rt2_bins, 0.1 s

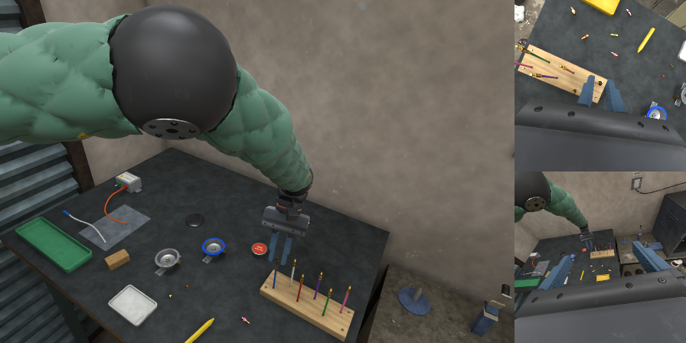R 636 -121 560, 53 78 -34, 83 -55 5, 110. L 788 343 140, -21 -45 -87, -91 42 0, 22. Camera 648 -154 727, 12 83 -54, 99 -11 6

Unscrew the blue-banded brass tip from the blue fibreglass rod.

0 128 128 128 128 128 128 0 128 128 128 128 128 128 255
